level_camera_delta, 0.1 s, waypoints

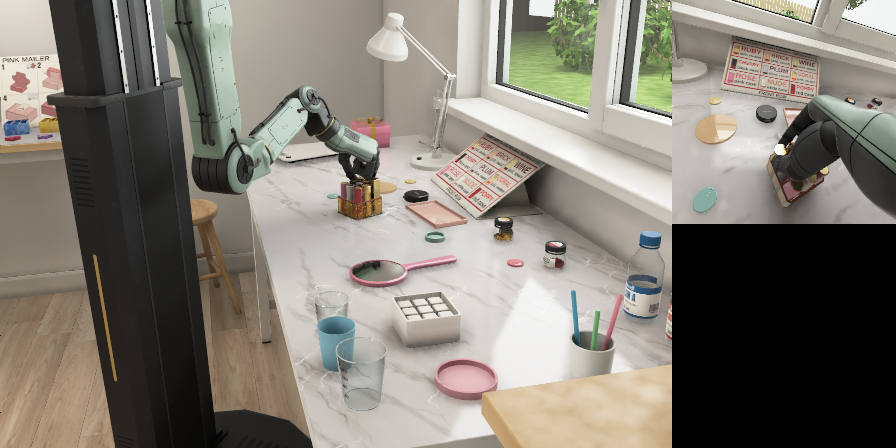R 51 474 1632, 6 93 35, 99 0 -15, 6, tips 20 37 148, 21 72 150, 8 54 75, -14 52 68. Base. Camera 553, -1 34 94, 100 3 0

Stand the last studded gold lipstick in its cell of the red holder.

R500502500501500500494t501504499i501495499m500499501r500500500 B500500501
